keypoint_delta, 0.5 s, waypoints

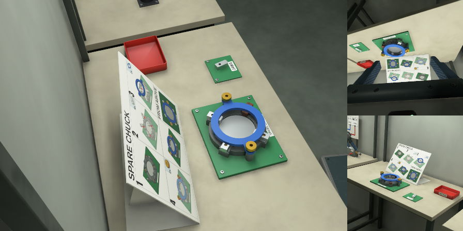R 437 622 599, -56 83 3, 3 6 -100, 110. Base. Camera 938, -5 77 64, 100 6 0

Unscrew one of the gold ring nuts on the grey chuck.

B528500500
